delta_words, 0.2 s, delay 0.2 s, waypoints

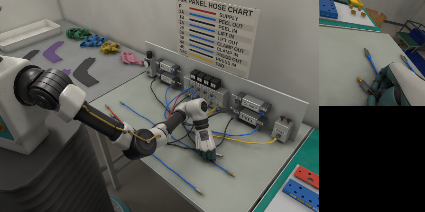R 165 858 700, 21 98 0, 1 0 -100, 2, tips 17 33 106, 18 57 108, 6 44 74, -10 40 66, -21 39 60. Base. Camera 854, -5 63 78, 100 7 0

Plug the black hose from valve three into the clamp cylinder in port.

R down 4 near 1 tipaway 0 close 2t501507497i502491496m500500499r500500499l500500499 B500500500
